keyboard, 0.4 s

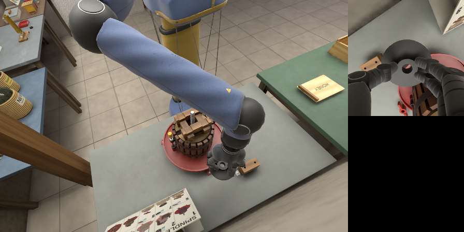R 129 694 211, 0 100 -1, -99 0 17, 33, tips 0 -28 176, 15 27 178, -15 28 178. Base. Camera 1631, -9 82 56, 99 11 0

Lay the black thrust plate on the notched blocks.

> a29 r72 w50 e1 x15
